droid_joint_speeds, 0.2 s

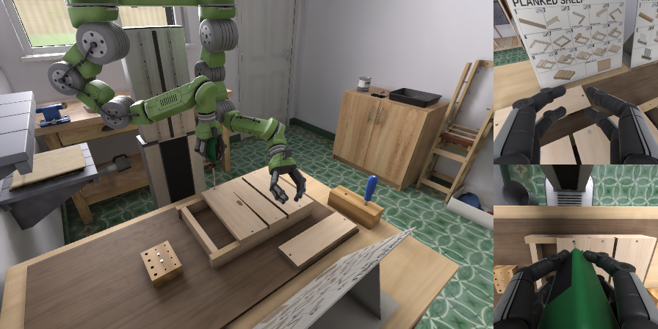R joints -54 -54 87 77 53 -139 15, 256 40 229, 2 3 -100, -4 100 3, 18, tips 21 -16 144, 18 18 146, -18 16 145, -18 -17 145. L joints 7 -29 42 85 45 -59 69, 566 159 184, 76 -29 -58, -36 -93 0, 30, tips 18 23 147, 18 -23 147, -18 -23 147, -18 23 147. Torso joints 840. Base. Camera 1023 -323 700, -71 48 -52, 57 82 -1

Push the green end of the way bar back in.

[0.02, -0.03, 0.00, 0.04, 0.00, 0.00, -0.02, 0.97, 0.000, 0.000, 0.000, 0.000, 0.000, 0.000, 0.000, 0.000, 0.000, 0.000, 0.000, 0.000, 0.00, 0.00, 0.00, 0.00, 0.00, 0.00, 0.01, 0.77, 0.000, 0.000, 0.000, 0.000, 0.000, 0.000, 0.000, 0.000, 0.000, 0.000, 0.000, 0.000, -0.001, 0.000, 0.000, 0.00]
